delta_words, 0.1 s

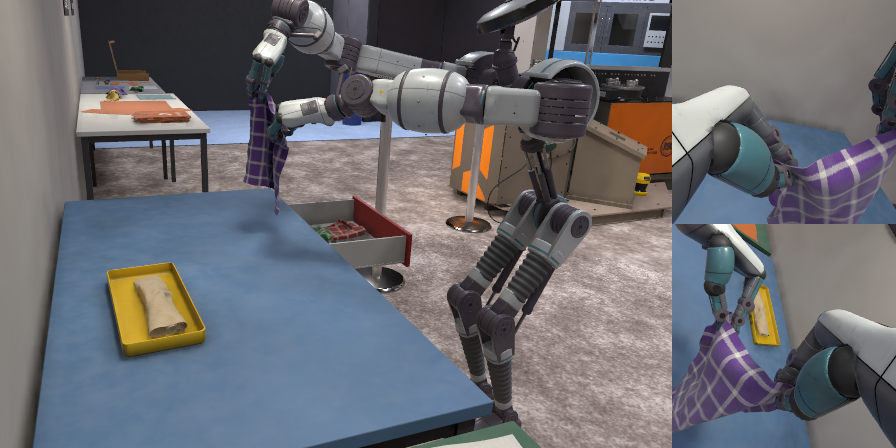R -202 184 1598, -29 95 9, -26 1 -96, 0, tips 18 51 153, 31 60 154, 5 62 155. L -135 270 1484, -44 63 64, 85 8 51, 0, tips 20 -49 154, 31 -62 155, 7 -60 154. Base. Camera 1433, 1 33 94, 100 -4 0

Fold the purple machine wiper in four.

R down 5 away 3 tipnear 2 cw 8 tipright 2t507532485i497479490m502488493 L right 1 up 1 near 5 tipnear 3 tipright 1t505466485i497523490m500509496 B500500500
